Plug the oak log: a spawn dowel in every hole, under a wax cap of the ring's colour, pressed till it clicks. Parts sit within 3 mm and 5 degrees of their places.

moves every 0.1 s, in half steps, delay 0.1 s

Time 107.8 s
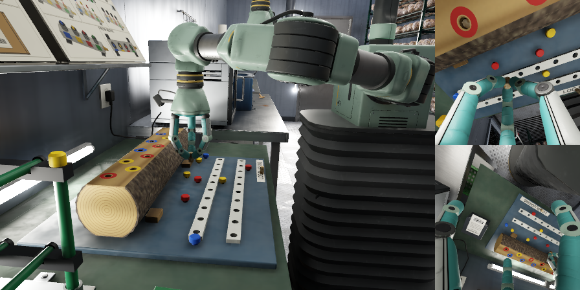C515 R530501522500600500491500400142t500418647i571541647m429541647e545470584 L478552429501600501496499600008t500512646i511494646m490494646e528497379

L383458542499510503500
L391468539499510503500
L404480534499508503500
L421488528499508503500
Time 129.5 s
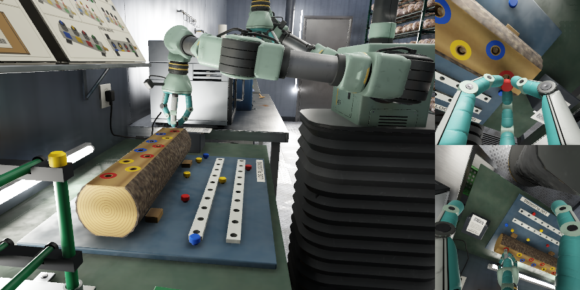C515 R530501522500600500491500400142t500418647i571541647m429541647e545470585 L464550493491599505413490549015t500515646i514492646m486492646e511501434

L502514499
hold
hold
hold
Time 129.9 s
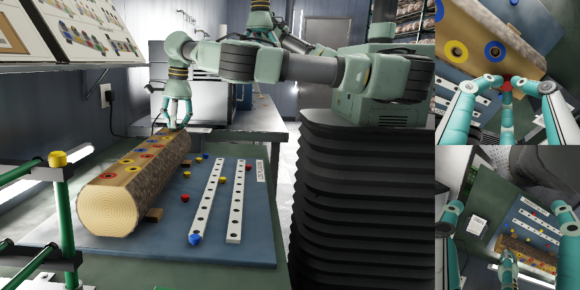C515 R530501522500600500491500400142t500418647i571541647m429541647e545470585 L464553493491599505413490549015t500515646i514492646m486492646e511502434

L503498498500498500500t500495498i493504497m507504497
L503496498500496500500t500498499i498501499m502501499
Lt500501500i501500500m499500500
L503494498500500500500t500502500i502499500m498499500
L502484496500504500500t500503500i503498500m497498500
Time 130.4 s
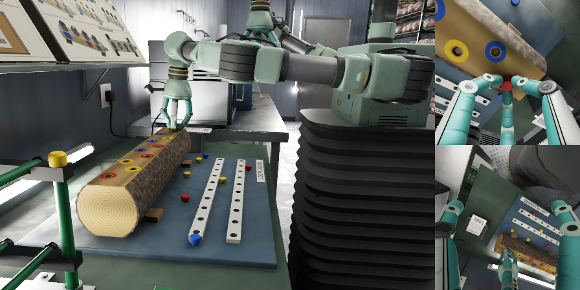C515 R530501522500600500491500400142t500418647i571541647m429541647e545469585 L464553493491599505412490547018t500516646i515492646m485491646e511502434

L505474492500506500500t500504500i504498500m496498500
L504470479500510500500t500506500i504498500m496498500
L508474463498514501500i503498500
L512480437497520499500
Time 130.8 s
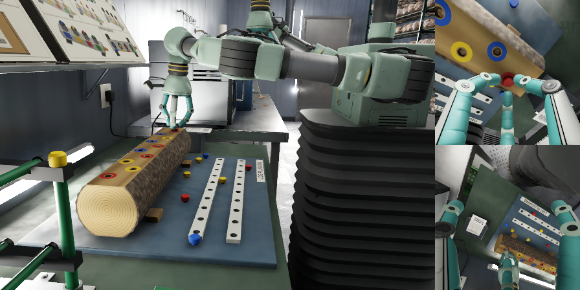C515 R530501522500600500491500400142t500418647i571541647m429541647e545469585 L464550492491599505414490551027t500521646i519490646m481489646e512500433

L516484414496524498500m499499501
L521492390496528498500e506500401
L525500374495530496500e513504388
L531510363495532496500e520512377
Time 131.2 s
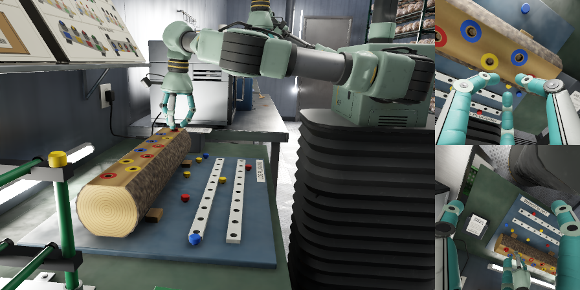C515 R530501522500600499491499400142t500418647i571541647m429541647e545470585 L466548478492600504422491562030t500523646i520489646m480488647e512498422

L531516361495530496500
L533524360497530495500
L532534362497528495500
L532542365496530493500
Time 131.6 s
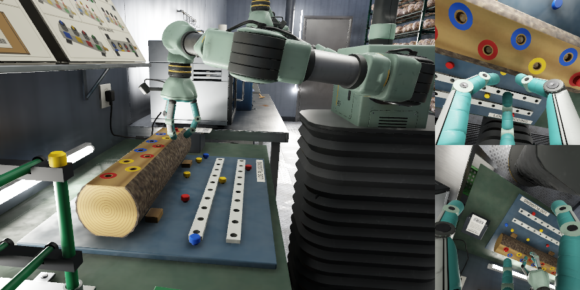C515 R530501522500600500491500400142t500418647i571541647m429541647e545470584 L471551456495600503433494574030t500523646i520489646m480488647e516500401

L532550369495530496500
L529556376495528496500
L528560386496528498500
L525558401498524497500
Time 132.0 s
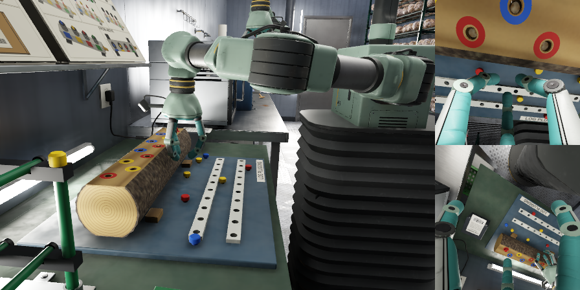C515 R530501522500600500491500400142t500418647i571541647m429541647e545470584 L476559435498600502446497584030t500523646i520489646m480488647e524503384

L521554418498522497500
L519542438498516497500
L513532455497512499500
L510518473
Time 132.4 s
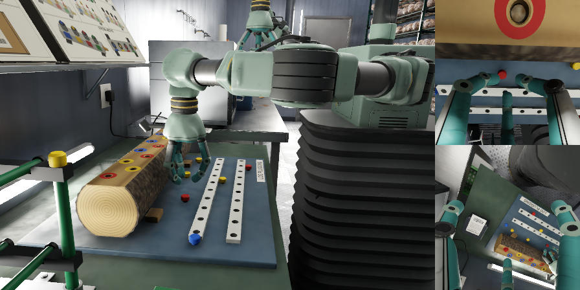C515 R530501522500600500491500400142t500418647i571541647m429541647e545470584 L480569421500600501457499590030t500523646i520489646m480488647e531508372

L505508488
L503500498500502500500
hold
hold
hold
